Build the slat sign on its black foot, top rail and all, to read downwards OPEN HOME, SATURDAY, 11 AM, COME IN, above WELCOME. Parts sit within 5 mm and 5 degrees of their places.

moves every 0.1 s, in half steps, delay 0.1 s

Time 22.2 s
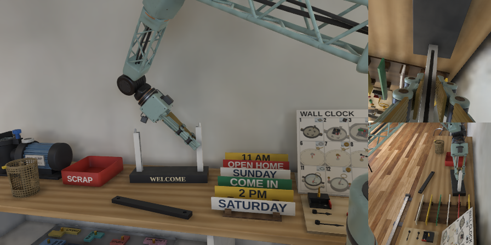C512 R505579535567573492513500599021e502442469

R500510500
R500510500
R500512500
R500512500
R500510500
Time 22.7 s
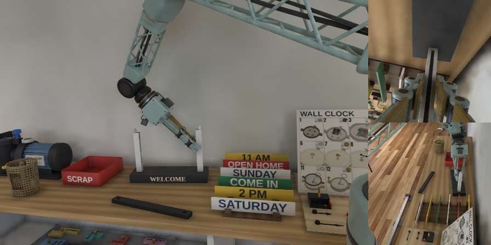C512 R505582535567574492513500599021e501443470

R500506500
hold
R500502500
hold
R500502500500500500513
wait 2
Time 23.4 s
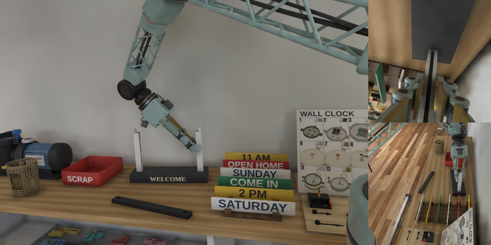C512 R505583535568573492513500599021e501445470

hold
hold
R500498500
hold
R487484501
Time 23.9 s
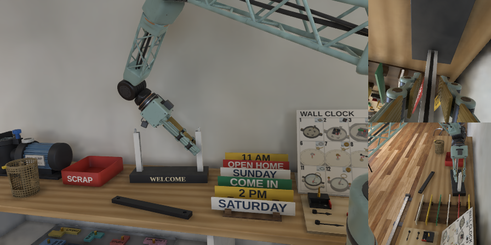C512 R505583535567573492513500599034e501445470

R468464504
R447438504502502503500
R439424502503502510492
R450412489504502516500
R472408474505502520500
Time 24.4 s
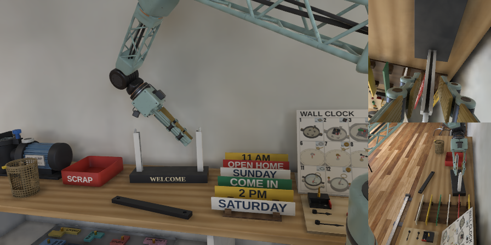C512 R495571536565576492514499599034e500440466

R506424462505504525500
R536450454503506526500
R556468448503506526500
R572482441501506527500
R589494434501506527500
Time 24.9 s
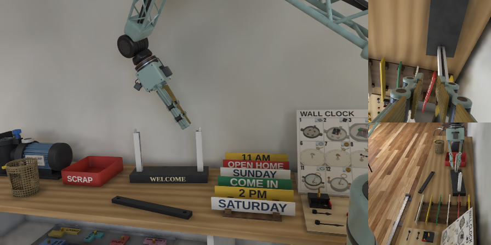C512 R498555526548588495516496599026e514410454

R598510434501506527500
R599520435502504524500
R598530438501504522500
R596538442500506521500
R592548444499506519500
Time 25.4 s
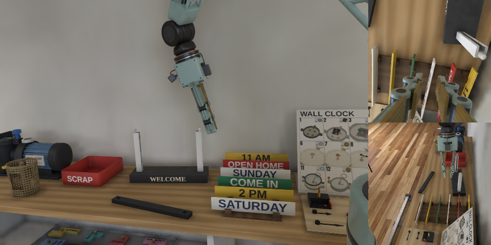C512 R520557510528596498520496598026e538387443

R589556446499504519500
R583568451499504519500
R576574455501504518500
R563582460500504516500
R549584468501502513500
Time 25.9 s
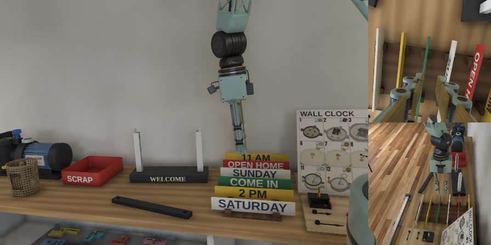C512 R546575494508600499524499597026e556384448

R530570481500502509500
R515544489500502504500
R504520495
hold
hold
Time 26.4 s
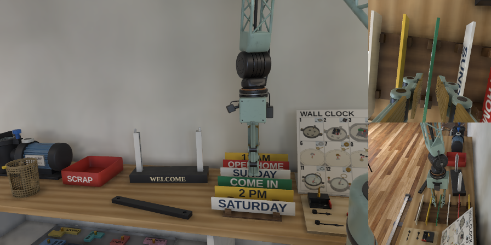C512 R553590489500600500526500597026e561392459

hold
hold
R500518500
R498536501
R498542501
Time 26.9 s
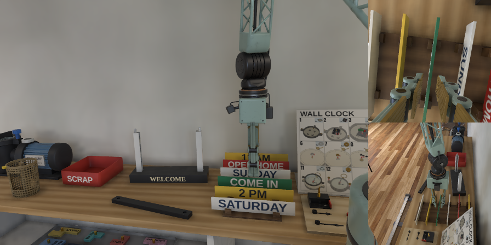C512 R553591489500600500526500597026e561393460

R499532498
R502518499
R500508500501500502474
hold
R500500500
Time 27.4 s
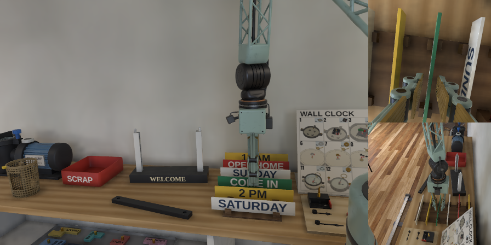C512 R553599490500600500526500597026e560399466

hold
hold
hold
R500496500
R500476500
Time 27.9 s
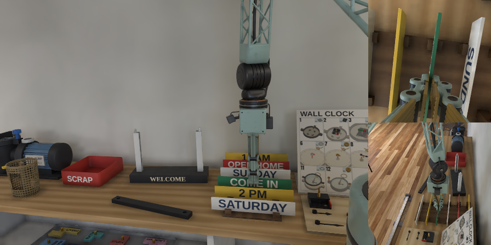C512 R553599489500600500526500597005e560399466

R498450501
R488422507500498500500
R473410517
R457408529498496501500
R440412540
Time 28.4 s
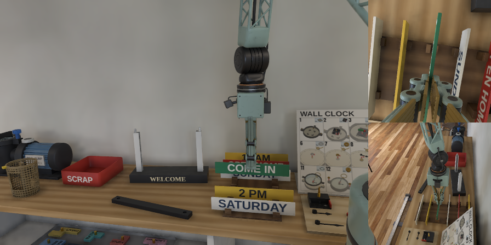C512 R550584491499600501525499597005e561387454

R428418547498496501500
R423426550499496503500
R417434556500494504500
R413438558
R411444559502496503500
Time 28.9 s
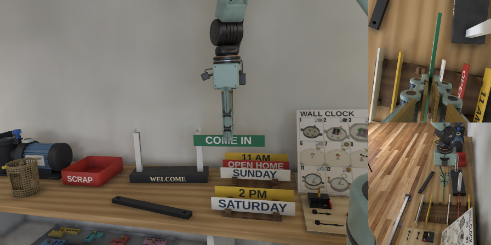C512 R534564502499600500522500598005e556380442

R409450558502496503500
R408456561503496505500
R404460563503496505500
R404466563503496505500
R401474565503496505500
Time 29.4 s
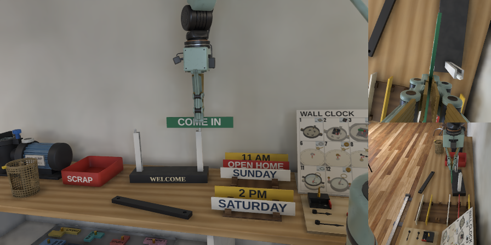C512 R508548519498600500518501598005e546382442

R399488566503496505500
R403498564503496505500
R421516551503496505500
R443528537503496505500
R466526521
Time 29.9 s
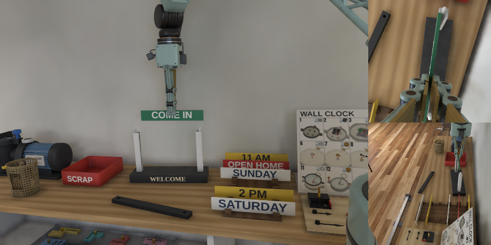C512 R485544534497600499514501599005e534394451

R485518511
hold
hold
hold
hold
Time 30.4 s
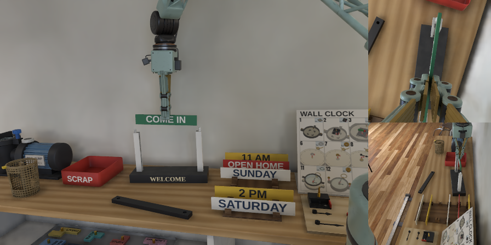C512 R479549538495600501513500599005e531398453

R500518500
R500532500
R500534500
R502522499
R504514500
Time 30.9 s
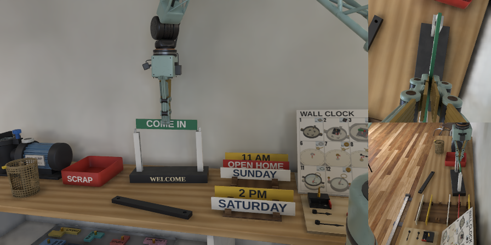C512 R479554538495600500513500599005e530400455

R507512501
R504512500499500498500
R500514500500500496500
R496522500500500491500
R493532499500500491500
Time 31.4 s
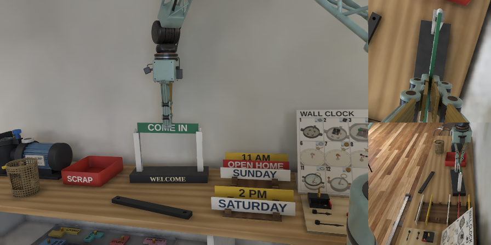C512 R480558538495600500513500599005e530402457

R494550501
R497566499
R500578500
R502586499
R500590500
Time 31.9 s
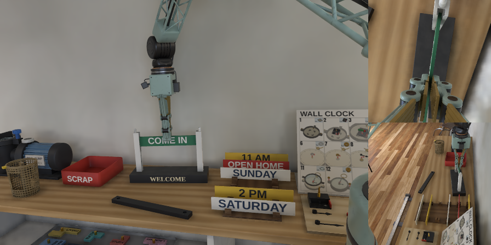C512 R479571538500600499513501599005e524411462

R500588500
R500576500
R500560500
R499536498
R500518500
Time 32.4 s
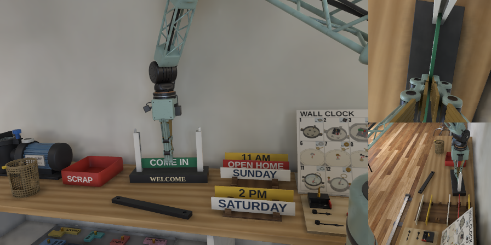C512 R479593538500600499513501599005e520424470

hold
R502502499
hold
hold
R500500500
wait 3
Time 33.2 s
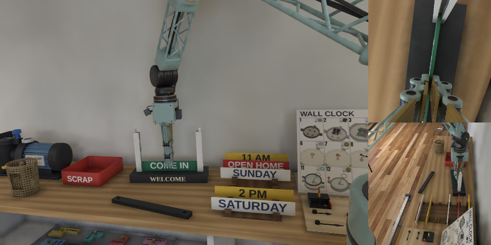C512 R479597538500600500513500599005e519425470

R500500500500500500520
hold
R500502500
hold
hold
R500498500
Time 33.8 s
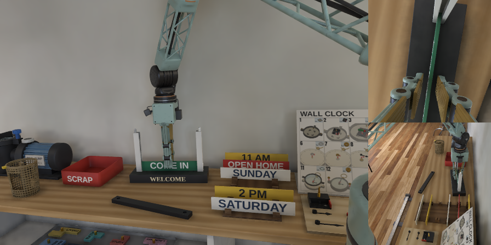C512 R479597538500600500513500599026e519425470

R500496500
R500476500
R500450500
R504416500
R510396497
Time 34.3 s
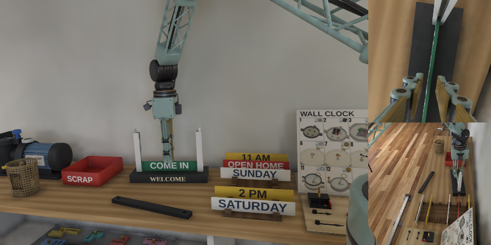C512 R479589538499600500513500599026e521421468

R522388494499502498500
R535390492499504498500
R551398490499504498500
R568408487
R585426484499504498500
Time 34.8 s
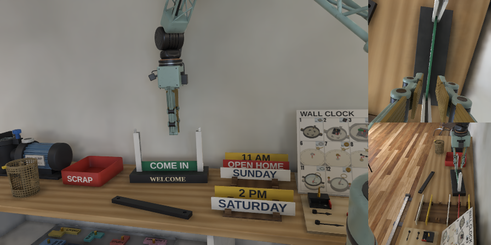C512 R488561536499600502515498599026e531402457

R599446484
R609468482498504497500
R614486482500504496500
R615504484501504497500
R617516485500504496500
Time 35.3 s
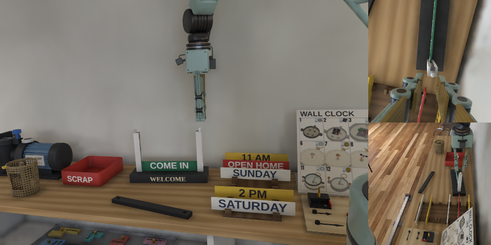C512 R516550532499600504518497598026e548387449

R615532488498504497500
R610540491500504496500
R605550496500504496500
R601560501501504497500
R593570507501504497500
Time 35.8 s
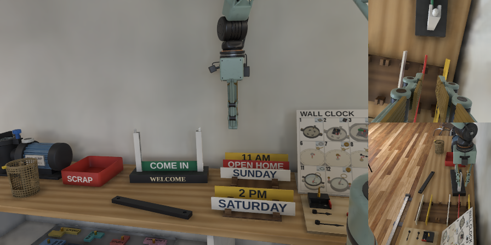C512 R545560529500600504522496597026e563385451

R587576513503504496500
R570582523503504496500
R553582530503504496500
R532564528
R513540520
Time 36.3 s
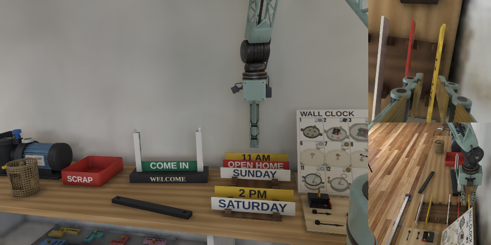C512 R565581534500600505525496597026e573396465

R505518509
hold
hold
R498500501
hold
